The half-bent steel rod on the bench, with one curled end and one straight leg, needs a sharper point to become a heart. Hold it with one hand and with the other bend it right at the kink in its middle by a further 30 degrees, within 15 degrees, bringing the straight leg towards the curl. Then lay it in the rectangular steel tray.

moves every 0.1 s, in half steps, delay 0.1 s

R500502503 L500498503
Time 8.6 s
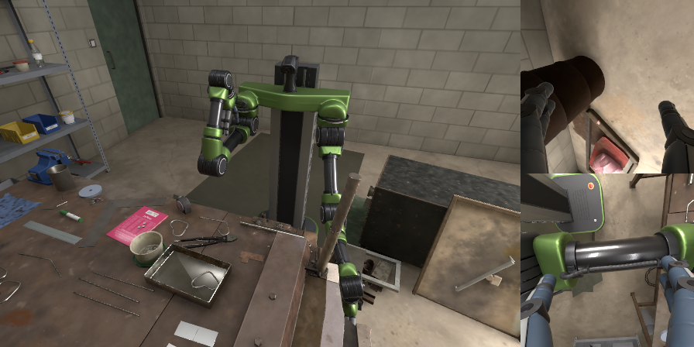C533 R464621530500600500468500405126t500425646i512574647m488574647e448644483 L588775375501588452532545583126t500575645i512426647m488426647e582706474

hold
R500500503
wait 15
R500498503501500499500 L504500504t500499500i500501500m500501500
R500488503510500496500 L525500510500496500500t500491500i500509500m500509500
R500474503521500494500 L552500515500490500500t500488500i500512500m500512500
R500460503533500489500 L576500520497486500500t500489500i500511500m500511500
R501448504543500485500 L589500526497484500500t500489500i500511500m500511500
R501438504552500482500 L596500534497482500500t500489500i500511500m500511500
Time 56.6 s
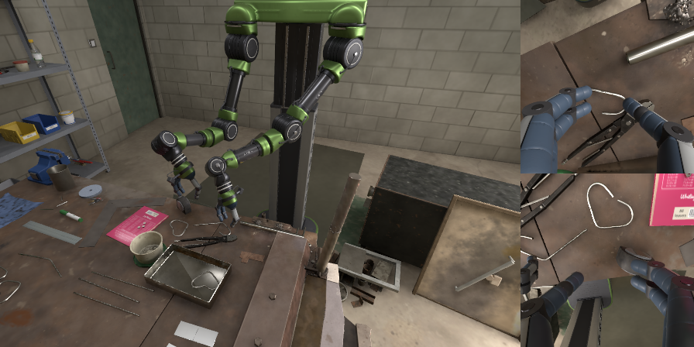C533 R423669461500600500407500538059t500461645i512537646m488537646e456629540 L465688442494600498571503430038t500528645i512473647m488473647e527611502

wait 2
L506512503503500500500
L507526505507500502500
L507534505
L507534505504502502500
L508524506501514499500
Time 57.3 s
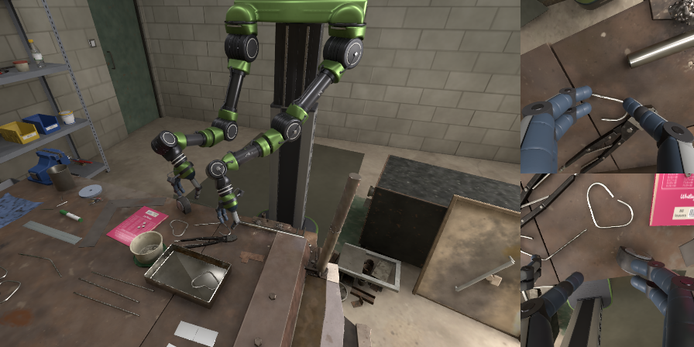C533 R423669461500600500407500538059t500461645i512537646m488537646e456629540 L465693443494600501571505430039t500528645i512473647m488473647e526609501

L511512509500528500500
L512502510500532497500
L512500510501528499500
L509500510501528499500
R503500500 L507500507501532499500
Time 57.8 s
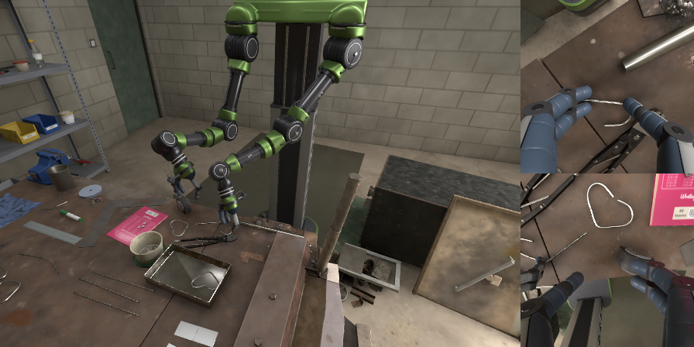C533 R423668461500600500407500538059t500461645i512537646m488537646e456629540 L467694444495600503558505419038t500528645i512473647m488473647e529613503

R512502495 L503500506501538499500
R523506490500502500500 L501500504500544497500
R540516482500504500500 L498500504500544497500
R553528478501506501500 L498500504499544499500
R562544481501508501500 L498500504500538500500
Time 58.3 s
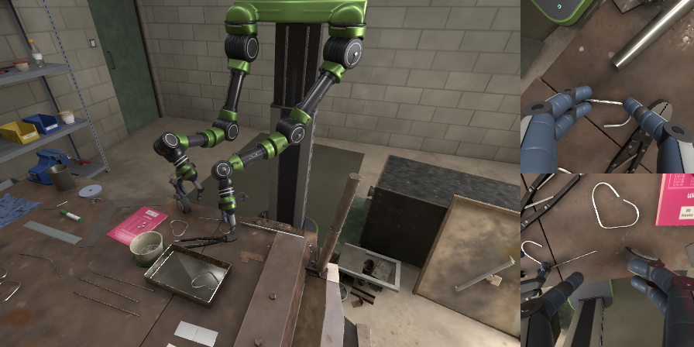C533 R426670459500600500408500539059t500461645i512537646m488537646e457629539 L466694444498600504537504407038t500528645i512473647m488473647e532615505

R564556487500508500500 L498500504500530500500
R561566498500508500500
R554570505499508501500 L501500501500510500500
R544566509499508501500 L503500503
R533558513499508501500
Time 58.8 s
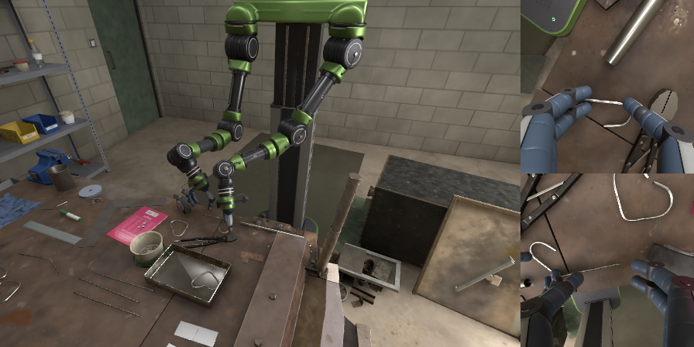C533 R438682458499600501410499544059t500461645i512537646m488537646e463632543 L466695444499600504522504403038t500528645i512473647m488473647e534617506

R524544511
R517530509500504500500
R511516506
R507508505
hold
